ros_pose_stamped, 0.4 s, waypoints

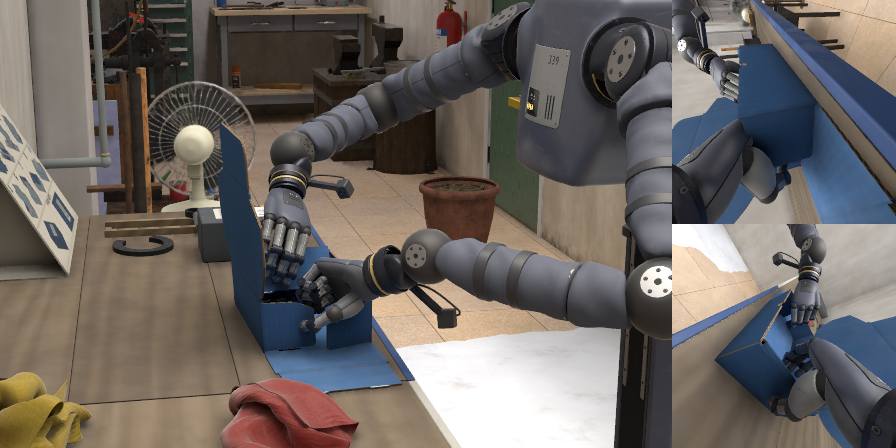R 509 -105 868, 38 17 -91, -8 98 15, 47, tips 15 17 124, 21 80 125, 4 79 125, -13 77 122, -27 78 109. L 522 106 853, 82 1 -58, -4 100 -3, 0, tips 14 -36 107, 20 -49 107, 7 -46 61, -10 -43 56, -22 -42 51. Base. Camera 817 1547 1372, -23 -94 -24, -97 24 0
right_pose: {position: {x: 0.5090, y: -0.1050, z: 0.8679}, orientation: {x: -0.025, y: 0.976, z: 0.084, w: 0.199}}
right_gripper: {position: 0.0470}
right_thumb: {thumb_x: 0.0145, thumb_y: 0.0175, thumb_z: 0.1238}
right_index: {index_x: 0.0209, index_y: 0.0803, index_z: 0.1253}
right_middle: {middle_x: 0.0038, middle_y: 0.0786, middle_z: 0.1248}
right_ring: {ring_x: -0.0127, ring_y: 0.0765, ring_z: 0.1219}
right_little: {little_x: -0.0273, little_y: 0.0783, little_z: 0.1091}
left_pose: {position: {x: 0.5216, y: 0.1059, z: 0.8527}, orientation: {x: -0.023, y: 0.888, z: -0.006, w: 0.459}}
left_gripper: {position: 0.0000}
left_thumb: {thumb_x: 0.0135, thumb_y: -0.0357, thumb_z: 0.1071}
left_index: {index_x: 0.0196, index_y: -0.0489, index_z: 0.1070}
left_middle: {middle_x: 0.0069, middle_y: -0.0464, middle_z: 0.0608}
left_ring: {ring_x: -0.0100, ring_y: -0.0429, ring_z: 0.0555}
left_little: {little_x: -0.0220, little_y: -0.0422, little_z: 0.0509}
base: {forward: 0.0000, left: 0.0000, turn_left: 0.000}

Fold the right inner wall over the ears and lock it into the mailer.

right_pose: {position: {x: 0.5093, y: -0.1097, z: 0.8526}, orientation: {x: -0.028, y: 0.965, z: 0.067, w: 0.252}}
right_gripper: {position: 0.0309}
right_thumb: {thumb_x: 0.0158, thumb_y: 0.0280, thumb_z: 0.1230}
right_index: {index_x: 0.0207, index_y: 0.0719, index_z: 0.1253}
right_middle: {middle_x: 0.0039, middle_y: 0.0721, middle_z: 0.1248}
right_ring: {ring_x: -0.0127, ring_y: 0.0711, ring_z: 0.1219}
right_little: {little_x: -0.0273, little_y: 0.0724, little_z: 0.1091}
left_pose: {position: {x: 0.5233, y: 0.1071, z: 0.8436}, orientation: {x: -0.024, y: 0.890, z: -0.006, w: 0.455}}
left_thumb: {thumb_x: 0.0246, thumb_y: -0.0667, thumb_z: 0.0772}
left_index: {index_x: 0.0246, index_y: -0.0309, index_z: 0.0940}
left_middle: {middle_x: 0.0066, middle_y: -0.0454, middle_z: 0.0625}
left_ring: {ring_x: -0.0102, ring_y: -0.0425, ring_z: 0.0560}
left_little: {little_x: -0.0216, little_y: -0.0421, little_z: 0.0509}
